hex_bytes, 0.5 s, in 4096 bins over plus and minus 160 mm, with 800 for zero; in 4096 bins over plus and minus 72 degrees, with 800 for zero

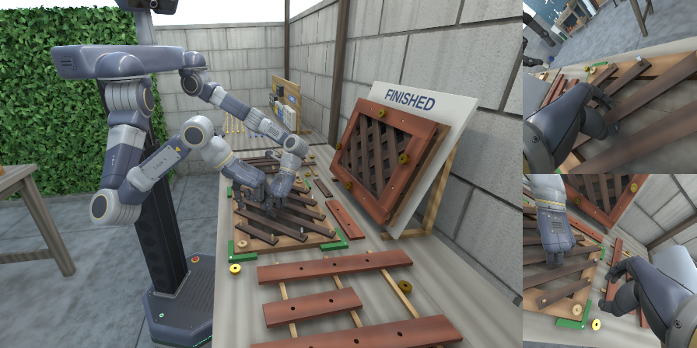R -39 364 578, 1 100 1, 100 0 -4, 41, tips 15 19 125, 24 74 125, 6 75 125, -10 40 66, -22 39 59. L 30 501 742, 2 100 -2, 63 0 78, 25, tips 15 -26 125, 23 -66 126, 6 -66 125, -11 -43 56, -22 -42 51. Base. Camera 536, -2 43 90, 100 4 0

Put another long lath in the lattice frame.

8008008008008008009398008008008008008008008008008008008008008008007FE7FA804800800800B167F78BC8288097978107FB78C821800800800800800800800800800
